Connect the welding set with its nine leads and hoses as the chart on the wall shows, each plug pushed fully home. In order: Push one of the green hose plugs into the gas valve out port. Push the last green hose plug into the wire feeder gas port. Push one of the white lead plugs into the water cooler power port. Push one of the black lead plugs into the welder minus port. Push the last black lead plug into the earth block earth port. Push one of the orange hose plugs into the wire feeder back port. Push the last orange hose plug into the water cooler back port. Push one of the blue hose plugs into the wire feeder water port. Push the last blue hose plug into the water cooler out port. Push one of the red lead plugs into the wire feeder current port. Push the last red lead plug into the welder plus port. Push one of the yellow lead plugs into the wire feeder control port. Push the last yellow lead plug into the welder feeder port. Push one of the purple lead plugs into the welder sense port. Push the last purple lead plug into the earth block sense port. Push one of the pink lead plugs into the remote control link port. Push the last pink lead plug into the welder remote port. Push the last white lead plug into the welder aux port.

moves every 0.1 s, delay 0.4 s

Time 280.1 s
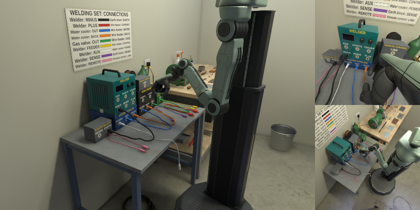C522 R501617584474589464425504566015t522532629i523580630m508553589r487549580e583614529

B492500501
B481500500
B470500500
B461500500
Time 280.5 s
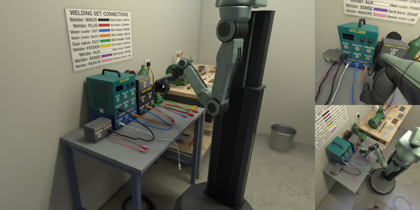C522 R501617584474590464425505565015t522532629i523580630m508553589r487549580e583613529

B453500500
B447500500
B445500500
B444500500
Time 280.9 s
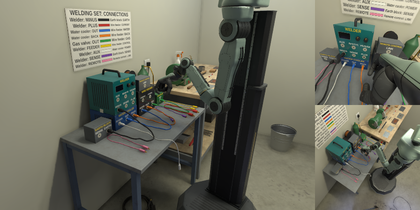C522 R510617593475590464425505565015t522532629i523580630m508553589r487549580e591613538

B446500500
B450500499
B457500499
B466500500
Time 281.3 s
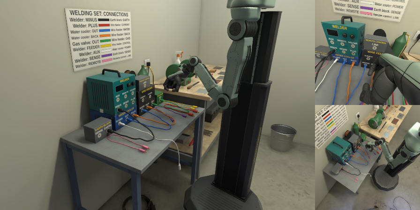C522 R526617610474590464425505565015t522532629i523580630m508553589r487549580e608613555

B477500500
B488500500
hold
hold
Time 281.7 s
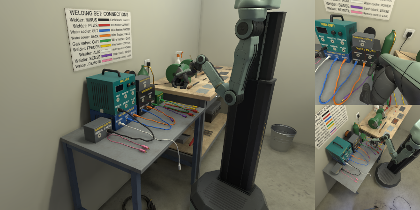C522 R540617624474589463425505565015t522532629i523580630m508553589r487549580e621613569

hold
hold
hold
hold
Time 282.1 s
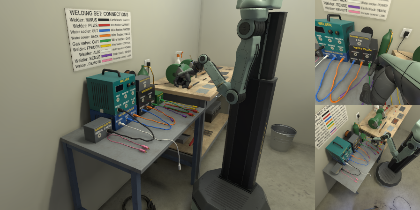C522 R542617626474590464425505566015t522532629i523580630m508553589r487549580e623613571

hold
hold
hold
hold
